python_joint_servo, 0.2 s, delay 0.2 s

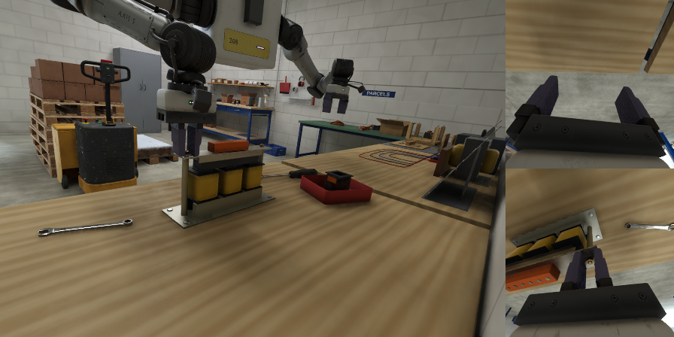R joints 68 60 -92 91 78 -69 -147, 507 -401 144, 0 0 -100, 2 -100 0, 17. L joints -25 58 13 144 60 -104 39, 249 373 228, 0 0 -100, 0 -100 0, 94. Torso joints 527. Base. Camera 962 -583 252, -77 58 -27, 58 81 10
right.servo_j([1.182, 1.040, -1.613, 1.582, 1.356, -1.200, -2.573])
right.gripper.move(0.017)
left.servo_j([-0.441, 1.011, 0.220, 2.510, 1.049, -1.814, 0.688])
left.gripper.move(0.094)
torso.move(0.527)
base.move(0.000, 0.000, 0.000)

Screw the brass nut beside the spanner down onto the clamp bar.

right.servo_j([1.181, 1.041, -1.611, 1.583, 1.357, -1.202, -2.558])
right.gripper.move(0.000)
